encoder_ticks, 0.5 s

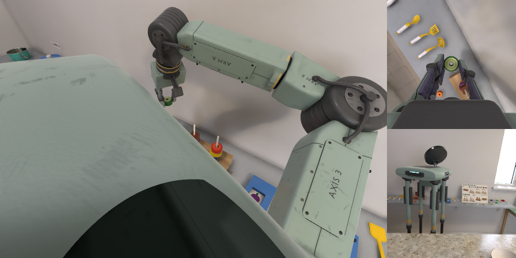R joints -15 108 -74 103 -83 85 -139, 403 523 211, 7 37 -93, 98 -17 0, 32. Torso joints 618. Base. Camera 202 68 550, 40 59 -70, 83 -56 0
1883,3281,1208,3217,1106,3010,469,32,618,0,0,2048

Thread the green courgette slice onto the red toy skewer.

2073,3234,1281,3384,1136,3030,450,0,619,0,0,2048
